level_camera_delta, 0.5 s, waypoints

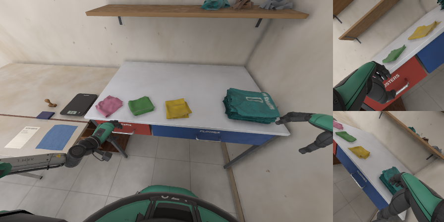R 430 349 184, -9 98 16, -23 -18 96, 88, tips 15 -5 125, 21 99 125, 4 98 125, -13 99 122, -28 99 105. L -262 524 296, 11 91 41, -21 42 -88, 36, tips 15 -22 124, 21 -72 125, 4 -73 125, -12 -74 122, -28 -76 109. Base. Head 6 46. Camera 1353, -1 76 65, 100 1 0

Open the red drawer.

R500500500500500500499t500500500i500500500m500500500r500500500l500500500 L478538506510485498501t500500500i500500500m500500500r500501500l501501500 B500500500
